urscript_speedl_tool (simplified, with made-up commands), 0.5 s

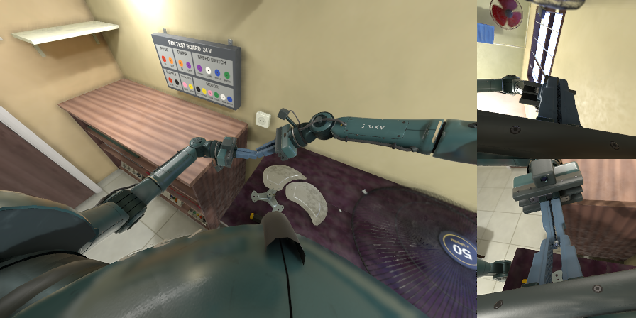R 75 405 389, -75 64 15, 20 0 98, 12. L 55 425 393, 98 0 -19, 19 1 98, 2. Base. Head 11 49. Camera 1395, 0 75 66, 100 0 0

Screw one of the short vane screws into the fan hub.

right: speedl(in_tool([0.000, 0.000, 0.000, 0.00, 0.00, 0.00]), a=5)
right: rq_move(243)
left: speedl(in_tool([0.000, 0.000, 0.000, 0.00, 0.00, 0.00]), a=5)
left: rq_move(209)
set_base([0.000, 0.000, 0.000])
set_head([0.00, 0.00])
